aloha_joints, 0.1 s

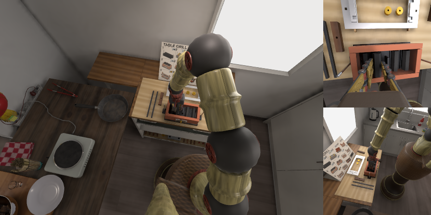R joints -35 37 23 103 -20 21 44, 459 258 103, 2 -13 -99, 17 -98 13, 26. Torso joints 417. Base. Camera 34 218 1045, 38 14 -91, 36 -93 0
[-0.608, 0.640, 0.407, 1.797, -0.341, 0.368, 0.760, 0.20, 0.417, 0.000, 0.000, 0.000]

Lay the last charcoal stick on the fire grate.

[-0.604, 0.657, 0.418, 1.786, -0.357, 0.352, 0.774, 0.00, 0.417, 0.000, 0.000, 0.000]
